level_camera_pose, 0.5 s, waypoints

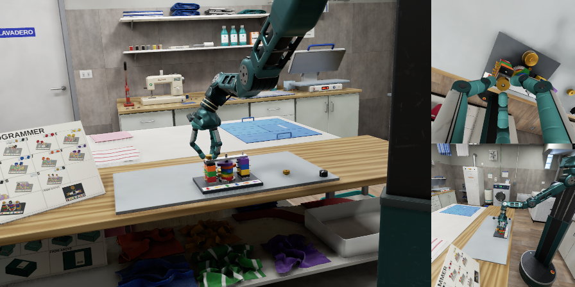R -39 341 1273, 4 100 1, 98 -4 18, 30, tips 0 -23 152, 20 12 152, -20 11 152. Base. Camera 473, -1 23 97, 100 5 0
R490585568504600501598496518030t500500500i500500500m500500500 B500500500

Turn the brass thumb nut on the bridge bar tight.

R490586568500600500598500518000t500516493i479488490m520489489
